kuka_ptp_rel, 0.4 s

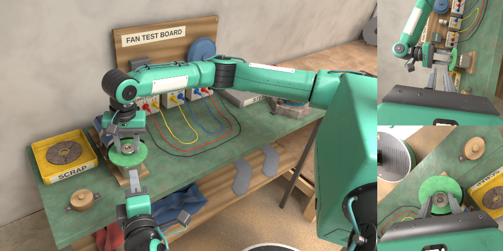R joints 85 6 -76 70 81 -101 128, 657 39 115, 0 -1 -100, 91 42 -1, 41. L joints 11 34 -7 123 -94 41 -125, 565 166 156, 57 -82 0, 0 0 -100, 18. Torso joints 580. Camera 328 533 656, 23 -76 -61, -94 -33 6

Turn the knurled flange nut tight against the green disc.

R: PTP_REL {A1 -0.10, A2 0.39, A3 0.07, A4 0.84, A5 -0.29, A6 0.34, A7 0.38}
R: GRIP(62.3)
L: PTP_REL {A1 0.00, A2 0.00, A3 -0.01, A4 0.05, A5 -0.06, A6 0.00, A7 0.06}
